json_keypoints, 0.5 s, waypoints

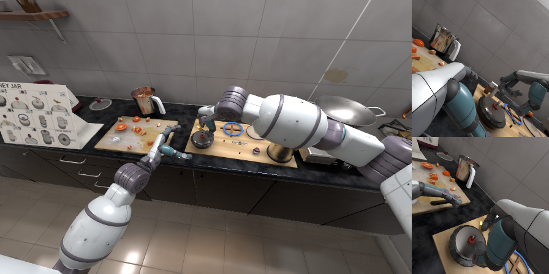R 677 99 88, 0 9 -100, 82 57 5, 16, tips 24 33 133, 25 84 135, 9 55 93. L 607 186 70, 55 -78 -30, -83 -54 -13, 119, tips 21 26 145, 30 -143 146, 6 -143 147. Base. Head 10 47. Camera 213 15 547, 67 12 -73, 17 -99 0
{"right": {"points": [676.8, 88.3, 207.7, 662.3, 88.2, 87.2, 691.8, 109.0, 89.1], "thumb": [23.7, 32.9, 133.4], "index": [25.4, 84.2, 135.5], "middle": [8.8, 54.5, 92.5]}, "left": {"points": [541.0, 279.3, 106.7, 549.6, 148.5, 61.6, 665.1, 223.9, 79.2], "thumb": [21.4, 26.5, 144.7], "index": [29.7, -142.7, 145.7], "middle": [5.8, -143.1, 146.7]}, "base": [0.0, 0.0, 0.000], "head": [0.173, 0.818]}

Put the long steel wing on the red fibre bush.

{"right": {"points": [685.4, -9.2, 192.8, 668.0, -5.7, 72.7, 704.5, -5.8, 73.0], "thumb": [23.7, 32.1, 133.0], "index": [25.1, 84.0, 135.4], "middle": [8.8, 54.6, 92.6]}, "left": {"points": [541.0, 278.6, 107.5, 549.7, 147.8, 62.2, 665.1, 223.2, 79.9], "thumb": [21.3, 27.2, 144.8], "index": [29.8, -143.2, 145.5], "middle": [5.7, -143.7, 146.9]}, "base": [-0.8, 0.3, 0.000]}
